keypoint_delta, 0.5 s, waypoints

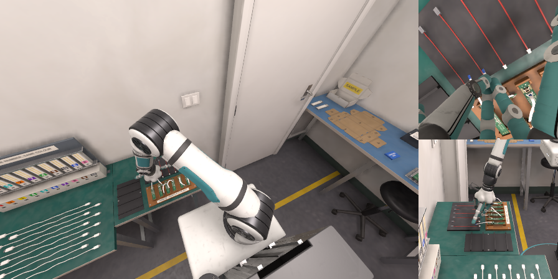R -338 884 410, -9 97 22, 40 24 -89, 0, tips 0 -6 149, 113 -37 129, 6 5 151, -6 5 151, -112 -37 129. Base. Camera 1731, 0 77 63, 100 0 0

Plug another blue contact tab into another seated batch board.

R501491501t500508494i491502507m492492495r507492495l506502506 B500500500
